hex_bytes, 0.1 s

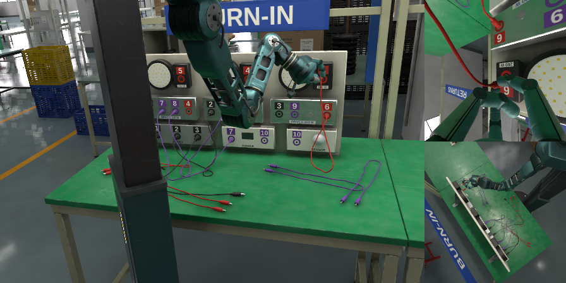R 362 337 1318, 72 47 52, -31 -45 84, 21, tips 0 30 106, 11 6 149, -12 7 149. Base. Camera 676, -3 39 92, 100 7 0

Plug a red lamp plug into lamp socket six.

8157F483581981B7E9E1D800800800800800800800800800800800800
